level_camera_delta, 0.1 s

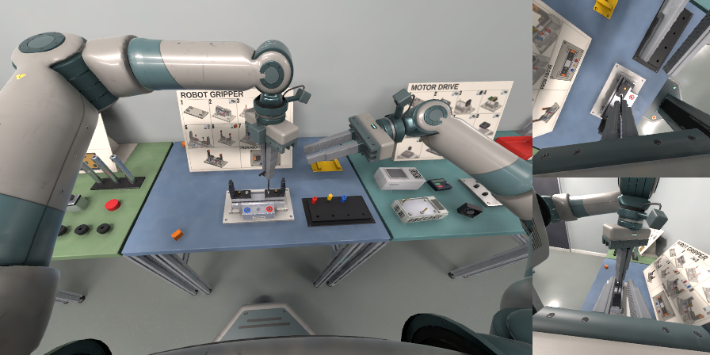R 112 297 352, -94 34 -5, -6 0 100, 28. L 5 358 345, -2 100 -1, 65 0 -76, 5. Base. Camera 523, 0 74 67, 100 0 0

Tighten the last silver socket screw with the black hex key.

R500500500 L501498499500448500499 B500500500
